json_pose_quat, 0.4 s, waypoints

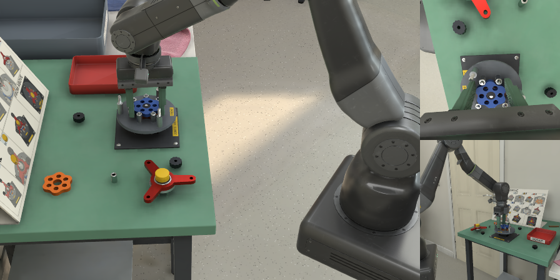R 559 81 910, 0 0 -100, 78 62 0, 53. Base. Camera -81 912 1705, 38 -66 -64, -85 -52 3
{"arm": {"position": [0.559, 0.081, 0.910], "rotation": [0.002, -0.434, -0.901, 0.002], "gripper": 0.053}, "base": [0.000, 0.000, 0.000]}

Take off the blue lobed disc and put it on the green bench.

{"arm": {"position": [0.562, 0.087, 0.956], "rotation": [0.002, -0.446, -0.895, 0.002], "gripper": 0.047}}
